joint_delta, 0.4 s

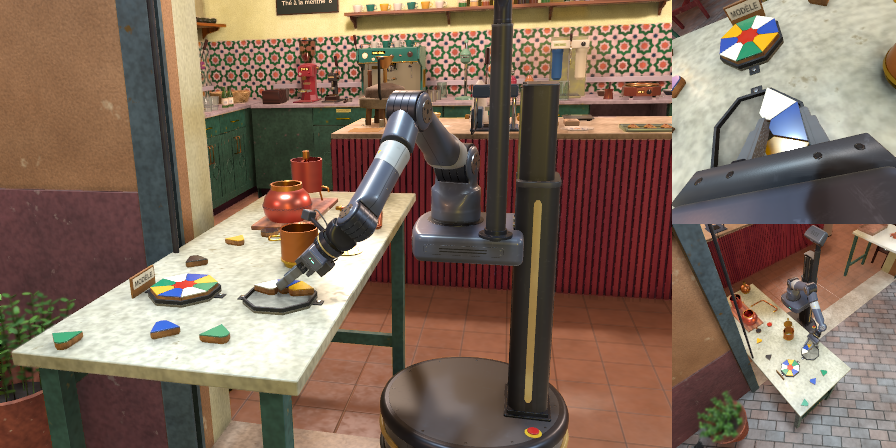R joints -74 66 58 -61 57 -71, 392 563 834, 77 1 -64, 1 -100 0, 47. Torso joints 456. Base. Camera -99 1847 1337, 27 -93 -26, -96 -27 -3

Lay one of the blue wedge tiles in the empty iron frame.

R500500500500500499510 B500500500
